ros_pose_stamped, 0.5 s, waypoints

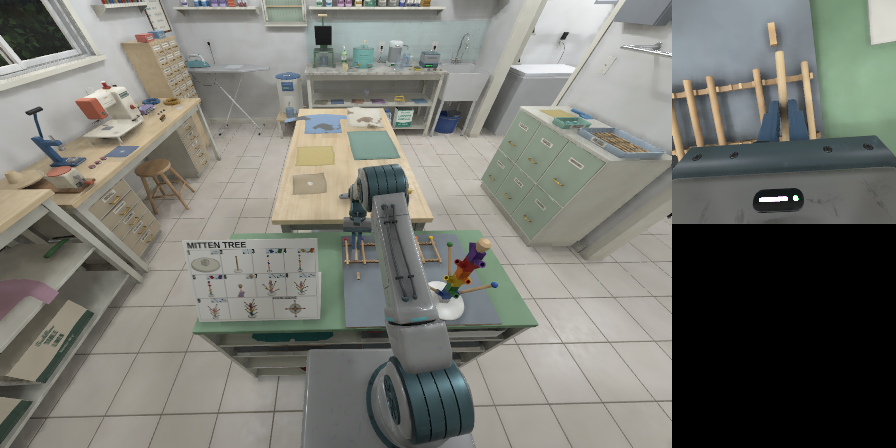R 583 61 870, -40 2 -91, 4 100 0, 10. Base. Camera 5 150 1604, 69 -1 -72, -1 -100 0
pose: {position: {x: 0.5827, y: 0.0614, z: 0.8698}, orientation: {x: -0.022, y: -0.978, z: -0.006, w: 0.206}}
gripper: {position: 0.0098}
base: {forward: 0.0000, left: 0.0000, turn_left: 0.000}

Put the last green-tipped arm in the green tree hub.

pose: {position: {x: 0.4947, y: 0.0203, z: 0.9396}, orientation: {x: -0.373, y: -0.900, z: -0.169, w: 0.152}}
gripper: {position: 0.0000}
